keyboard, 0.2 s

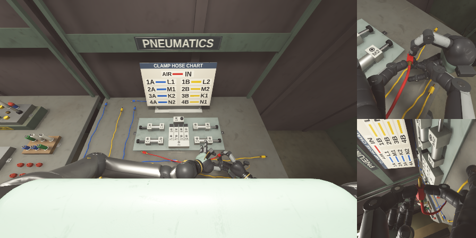R 237 679 201, -55 22 80, -6 95 -30, 9, tips 0 -7 128, 23 86 141, 0 19 130, -23 86 140. L 201 637 165, 76 53 37, 52 -16 -84, 31, tips 0 25 145, 23 -101 131, 0 -23 147, -23 -101 131. Base. Head 0 57. Camera 819, 0 84 54, 100 0 0

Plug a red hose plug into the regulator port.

R> x9 thumb 0 1 -1 index 0 -2 1 middle 0 -1 0 ring 0 -1 1 L> d8 f15 w9 l1
